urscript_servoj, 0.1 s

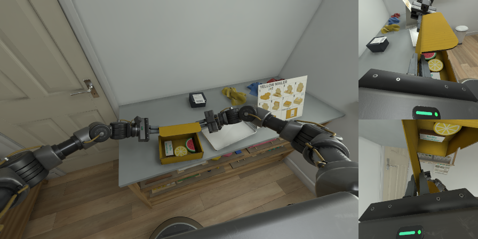R joints 50 49 -62 88 -38 31 20, 560 -180 993, 15 93 -32, -93 2 -37, 8. L joints 59 30 -78 87 -26 18 30, 564 -10 996, 9 -94 -32, -92 4 -38, 6. Torso joints 822. Base. Head -11 46. Camera 128 -16 1518, 68 -13 -72, -19 -98 0
servoj([0.8705, 0.8493, -1.0869, 1.5276, -0.6708, 0.5411, 0.3543]) # right
rq_move(236) # right
servoj([1.0255, 0.5229, -1.3554, 1.5200, -0.4552, 0.3090, 0.5175]) # left
rq_move(240) # left
set_torso([0.822])
set_base([0.000, 0.000, 0.0000])
set_head([-0.1949, 0.8067])

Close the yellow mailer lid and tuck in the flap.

servoj([0.7467, 0.9006, -1.0671, 1.6445, -0.5103, 0.4662, 0.1738]) # right
servoj([0.9489, 0.5628, -1.3766, 1.6173, -0.3307, 0.2216, 0.3038]) # left
rq_move(244) # left
set_base([0.000, 0.000, 0.0004])
